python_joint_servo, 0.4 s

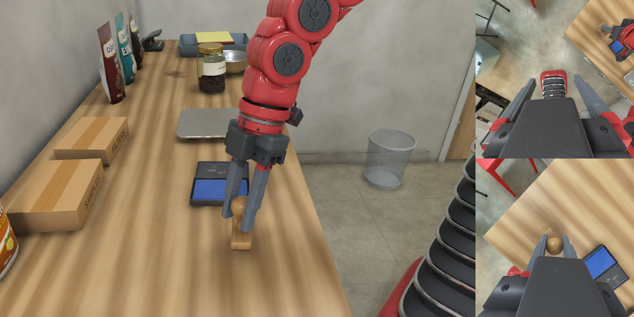R joints -15 28 21 -5 13 -17 -29, 725 -328 67, 29 -2 -96, -7 -100 0, 30. L joints 19 37 -27 4 -160 39 -137, 614 -66 369, 0 0 -100, 0 -100 0, 80. Torso joints 816. Camera 1026 -51 415, -63 -58 -52, -68 73 0
right.servo_j([-0.263, 0.494, 0.369, -0.090, 0.231, -0.292, -0.515])
right.gripper.move(0.030)
left.servo_j([0.325, 0.652, -0.476, 0.062, -2.794, 0.676, -2.393])
left.gripper.move(0.080)
torso.move(0.816)

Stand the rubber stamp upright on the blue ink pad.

right.servo_j([-0.406, 0.507, 0.460, -0.084, 0.088, -0.303, -0.149])
right.gripper.move(0.000)
